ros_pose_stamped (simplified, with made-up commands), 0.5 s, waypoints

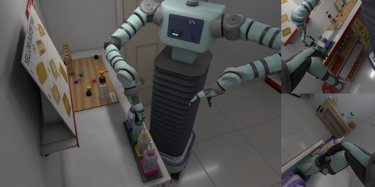R 545 -25 175, 0 -2 -100, 60 80 -1, 41, tips 13 13 105, 18 66 105, 4 66 105. L 337 211 182, 0 0 -100, -50 87 0, 81, tips 13 10 103, 18 -89 104, 3 -90 105. Base. Camera 1122 280 879, -68 -35 -65, -47 89 1
right_pose: {position: {x: 0.5449, y: -0.0248, z: 0.1751}, orientation: {x: 0.315, y: 0.949, z: -0.008, w: 0.003}}
right_gripper: {position: 0.0406}
right_thumb: {thumb_x: 0.0128, thumb_y: 0.0127, thumb_z: 0.1046}
right_index: {index_x: 0.0183, index_y: 0.0661, index_z: 0.1054}
right_middle: {middle_x: 0.0036, middle_y: 0.0658, middle_z: 0.1050}
left_pose: {position: {x: 0.3372, y: 0.2107, z: 0.1823}, orientation: {x: -0.258, y: 0.966, z: 0.001, w: 0.001}}
left_gripper: {position: 0.0806}
left_thumb: {thumb_x: 0.0127, thumb_y: 0.0103, thumb_z: 0.1033}
left_index: {index_x: 0.0178, index_y: -0.0890, index_z: 0.1043}
left_middle: {middle_x: 0.0035, middle_y: -0.0895, middle_z: 0.1052}
base: {forward: 0.0000, left: 0.0000, turn_left: 0.000}

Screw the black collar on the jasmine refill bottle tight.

right_pose: {position: {x: 0.5461, y: -0.0224, z: 0.1775}, orientation: {x: -0.020, y: 1.000, z: 0.000, w: -0.001}}
right_gripper: {position: 0.0407}
right_thumb: {thumb_x: 0.0130, thumb_y: 0.0128, thumb_z: 0.1046}
right_index: {index_x: 0.0185, index_y: 0.0667, index_z: 0.1054}
left_pose: {position: {x: 0.3375, y: 0.2115, z: 0.1821}, orientation: {x: -0.258, y: 0.966, z: 0.001, w: 0.001}}
base: {forward: 0.0001, left: 0.0001, turn_left: 0.000}
